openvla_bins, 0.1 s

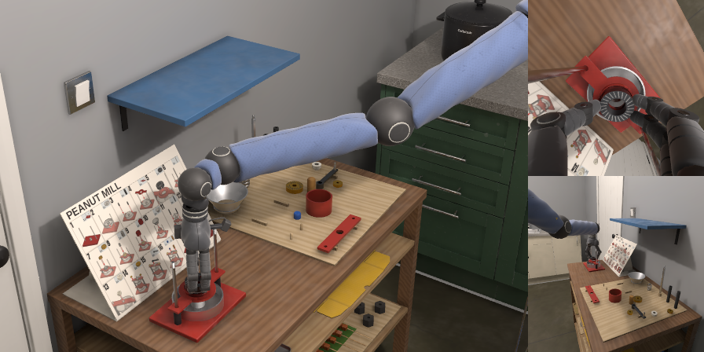R -166 247 2003, -3 87 50, 20 49 -85, 49, tips 0 -36 176, 15 36 178, -15 35 178. Base. Camera 2129, -1 -86 -51

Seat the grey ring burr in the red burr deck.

128 129 129 128 128 128 57 128 128 128 128 128 128 128 128 128 128 128 128
